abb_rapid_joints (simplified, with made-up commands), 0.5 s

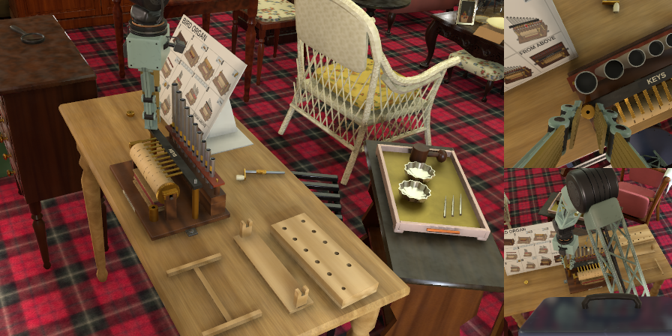R joints -14 40 110 0 30 48, 732 176 927, 0 0 -100, -55 -83 0, 23. Torso joints 154. Camera 295 -1013 1648, 44 69 -57, 86 -50 7
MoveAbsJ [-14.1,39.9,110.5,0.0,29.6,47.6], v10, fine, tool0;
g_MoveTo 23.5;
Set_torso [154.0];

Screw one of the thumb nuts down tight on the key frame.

MoveAbsJ [-14.1,39.9,110.5,-0.2,29.6,70.0], v10, fine, tool0;
g_MoveTo 9.6;
